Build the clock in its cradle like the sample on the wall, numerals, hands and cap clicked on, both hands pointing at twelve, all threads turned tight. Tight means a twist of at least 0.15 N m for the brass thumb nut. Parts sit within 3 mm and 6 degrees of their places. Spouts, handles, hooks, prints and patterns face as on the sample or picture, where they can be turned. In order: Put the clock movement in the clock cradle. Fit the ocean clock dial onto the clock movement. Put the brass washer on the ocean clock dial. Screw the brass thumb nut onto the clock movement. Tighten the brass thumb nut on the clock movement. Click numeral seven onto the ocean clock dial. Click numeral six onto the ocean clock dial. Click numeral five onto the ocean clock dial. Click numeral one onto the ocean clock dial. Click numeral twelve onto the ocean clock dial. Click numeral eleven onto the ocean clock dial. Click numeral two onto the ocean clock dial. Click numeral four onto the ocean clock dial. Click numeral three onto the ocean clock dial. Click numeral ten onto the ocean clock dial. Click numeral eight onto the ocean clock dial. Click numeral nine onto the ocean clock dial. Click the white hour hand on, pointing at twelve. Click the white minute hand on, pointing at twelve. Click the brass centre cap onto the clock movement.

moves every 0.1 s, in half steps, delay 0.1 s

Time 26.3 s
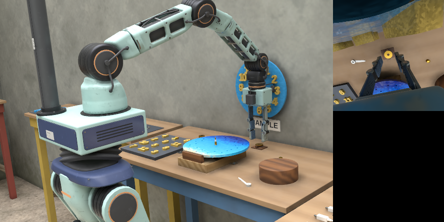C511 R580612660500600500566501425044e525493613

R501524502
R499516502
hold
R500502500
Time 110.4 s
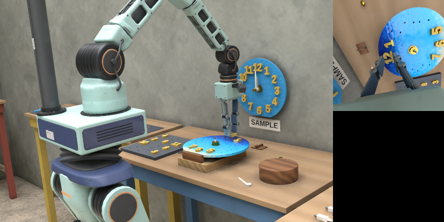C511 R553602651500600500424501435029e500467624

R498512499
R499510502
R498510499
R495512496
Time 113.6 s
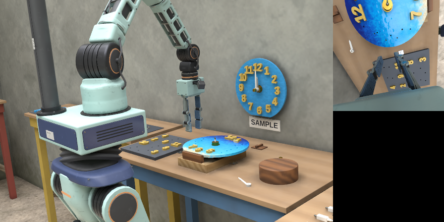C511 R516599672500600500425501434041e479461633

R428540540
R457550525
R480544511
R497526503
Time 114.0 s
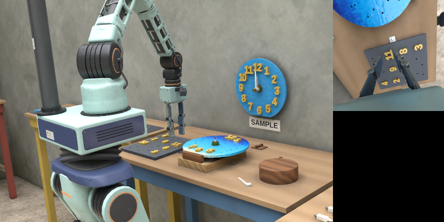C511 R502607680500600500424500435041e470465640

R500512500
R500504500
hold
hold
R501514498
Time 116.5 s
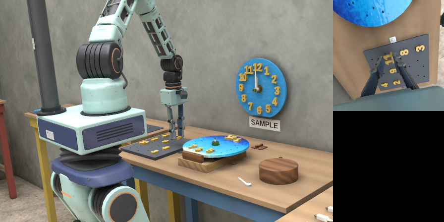C511 R503606680500600501425500434029e472467641

R572446460
R594474450
R605494447
R605504445
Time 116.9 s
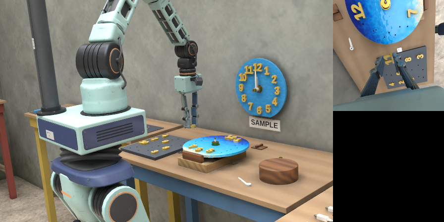C511 R520596670499600500425500434029e477459632

R603506445501500498500
R587512450
R569518464
R539522480
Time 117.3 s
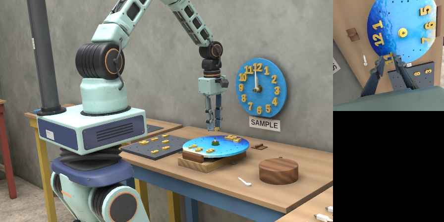C511 R540598659499600500425500434029e491462627

R514522494
R502514499501502498500
R500506500
R500502500
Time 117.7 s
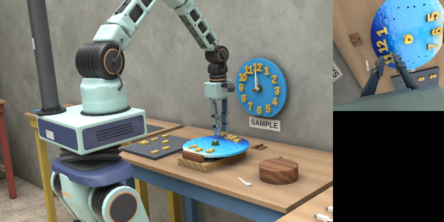C511 R544602657500600500424500435029e495466627

hold
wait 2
R498504499500498500500
R498508499
R498510499
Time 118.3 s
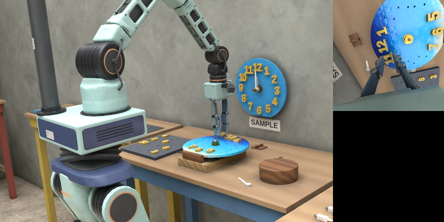C511 R544602657500600501424501434029e495466627

R500510500
R498512499
R496512499
R495516496
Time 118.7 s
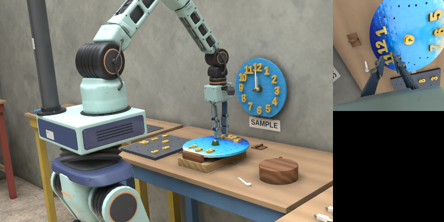C511 R544605657500600501425501434029e496467628

R495522494
R493528494
R493530494
R493530494
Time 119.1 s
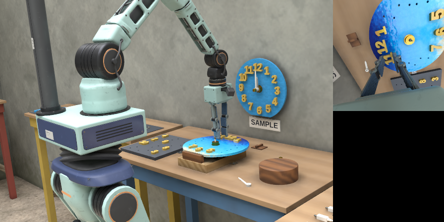C511 R544605657501600502425502434029e496467628

hold
R495520496
R495508496
R497502497
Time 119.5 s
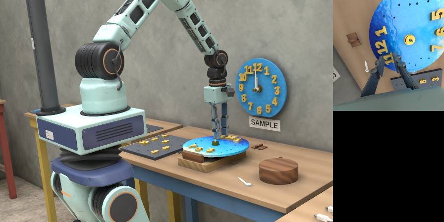C511 R544605657501600501425502434029e496468628

R498496499
hold
hold
hold
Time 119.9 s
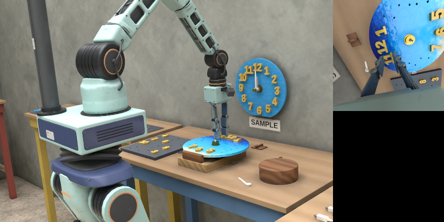C511 R544605657501600501425502434029e496467628

R500496500498500501510
R500496500498500501509
hold
R500500500
R500494500
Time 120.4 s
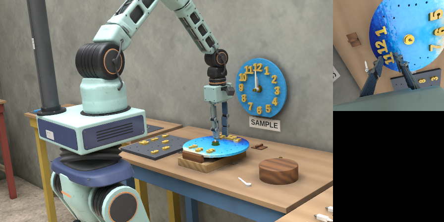C511 R544604657501600501425501434038e496467628

R498478501
R487470511500490500493
R466478525500474500500
R439490545500458500500
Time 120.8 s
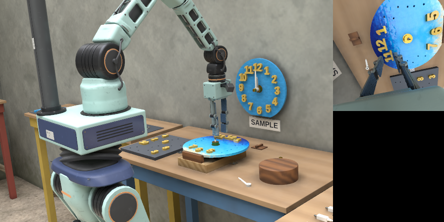C511 R543601658500600501427501432033e494465627

R417496563500444500500
R407498571498436499500
R400500573499430502500
R399500575499430502500
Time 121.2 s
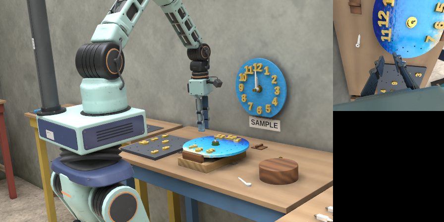C511 R526599670501600500458500409031e486463630

R401498575500430500500
R399498577500430500500
R399500575501432502500
R402502574501432502500
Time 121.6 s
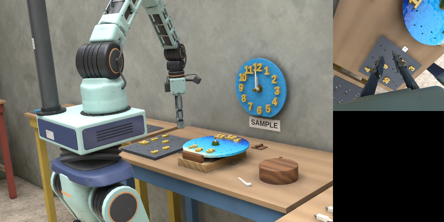C511 R504599687501600500511500401031e478464636

R404504572500434500500
R415518563500442500500e483532530
R442540543502460501500e495540532
R468550524501476502500
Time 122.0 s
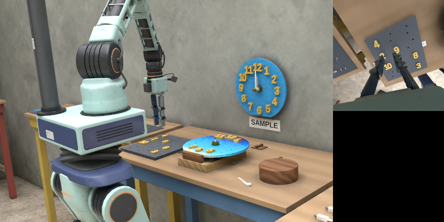C511 R484600703501600499557499418031e472469643

R485542510
R496526501502498501500
R500512500
R502504501
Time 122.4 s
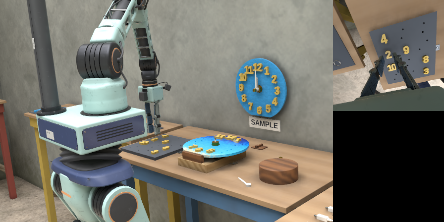C511 R479609706500600500566500425031e471476647

hold
hold
hold
R500514500
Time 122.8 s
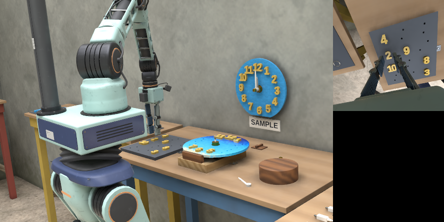C511 R479610706500600500566500425031e472476647

R499528502
R499530502
R500522500
R500512500
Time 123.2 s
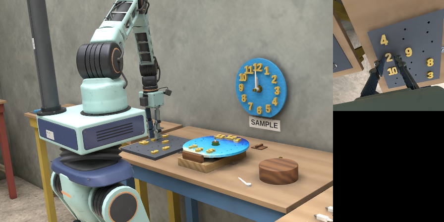C511 R479615707500600500566500424031e472479649

hold
hold
R501500498500500500469
hold
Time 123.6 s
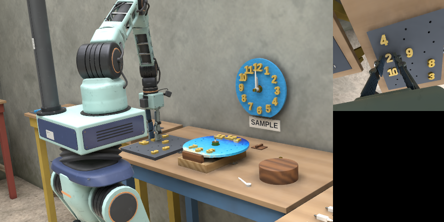C511 R479616707500600500566500424031e472480650

hold
hold
hold
hold
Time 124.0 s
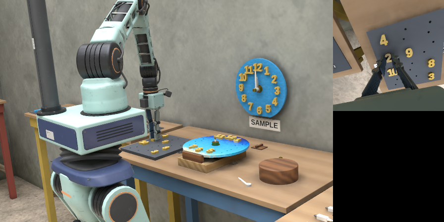C511 R479616707500600500566500424019e472480650

hold
hold
R500484500
R500462500
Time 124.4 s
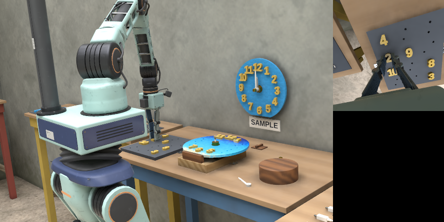C511 R479616707500600500566500424019e472480650

R502428501
R505402497
R523396479
R543410458
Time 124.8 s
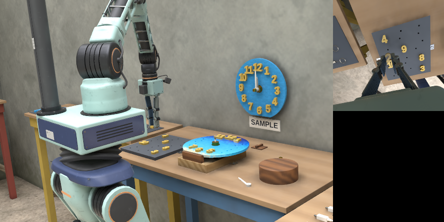C511 R480599706500600501566500425019e471471644

R566444436
R581478421
R589496415
R590500414
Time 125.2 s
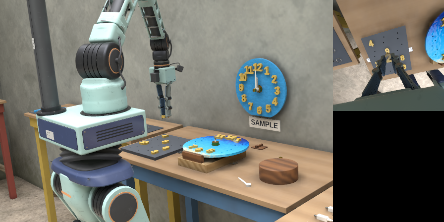C511 R495588691500600501566501424019e477459631

R592502414
R592502412
R590502414
R587502415
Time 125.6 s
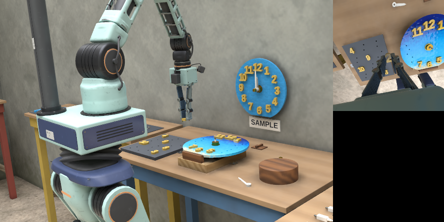C511 R515589671500600500566500425019e486455621

R589502415
R592502414
R590502414500500500500
R590502412
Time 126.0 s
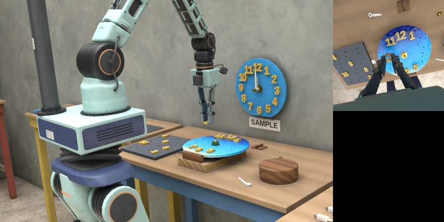C511 R535589652500600500566500425019e495454611

R587504417501500498500
R583512422
R564538437
R540558462
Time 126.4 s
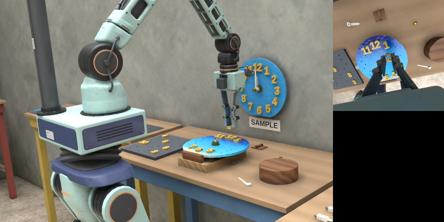C511 R551590636500600501566501425019e504456600

R518552482
R506534495
R500518500
R500506500
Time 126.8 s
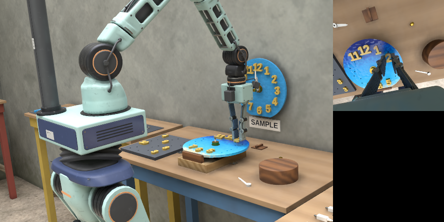C511 R557601630500600501566500425019e511462600

R500502500
hold
hold
hold
R498504499
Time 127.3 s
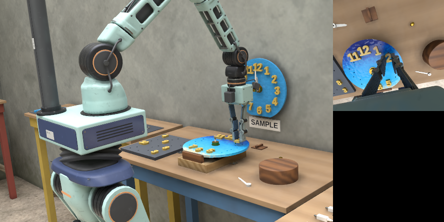C511 R557602630501600501566500425019e512463601

R498508499
R500510500
R500510500
R498512501
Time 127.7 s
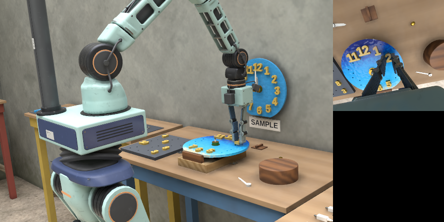C511 R557604630501600501566500425019e512463601

R497512503
R494516505
R494522507
R494526507499500502500
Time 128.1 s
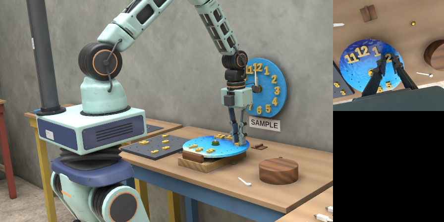C511 R556605630501600500565499424019e513464602

R494530507
hold
R492526506
R494518505
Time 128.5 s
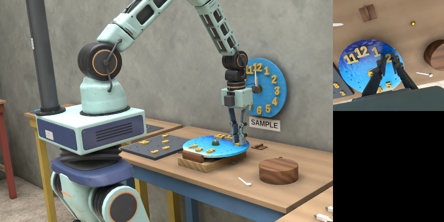C511 R557605630501600499565499424019e513465603

R495506503
R496500501
R498496501
hold
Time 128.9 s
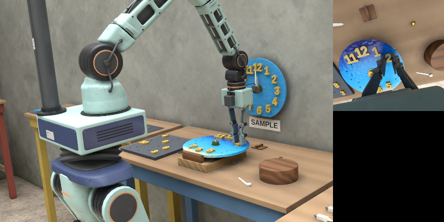C511 R557605630501600499565499424019e513465603

hold
hold
R498498501502500501510
hold
R500498500
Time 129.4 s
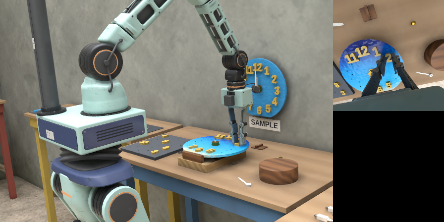C511 R556605630501600500565499424021e513464602

hold
R500492500500500500505
R500478500
R496458507
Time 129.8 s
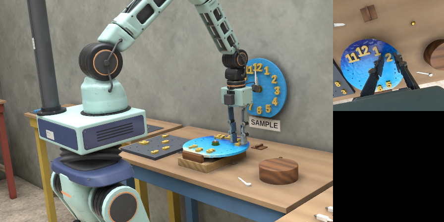C511 R556603630501600500565500424034e512464602

R486438521
R467442542
R445464569e465480521
R431488586499500502500e468494539
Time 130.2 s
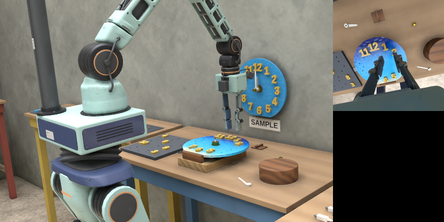C511 R551592637501600500565500424034e506457602

R428498590e469500549
R425500595
R425502593
R425502595
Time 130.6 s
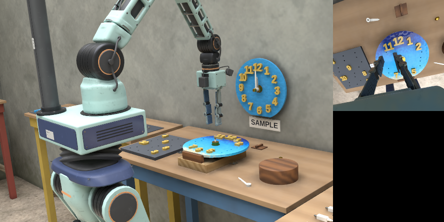C511 R535591657500600500565500424034e498456611

R427500595
R428500591
R425500595
R425500593500500500500
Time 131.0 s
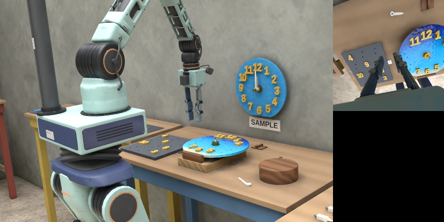C511 R519591678500600500565500424034e490459623

R427500593
R427502593
R425502595
R431514588
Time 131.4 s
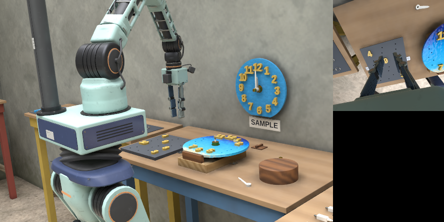C511 R503591699500600499565499424034e482465635

R437534580
R451558563
R471572535
R490566514
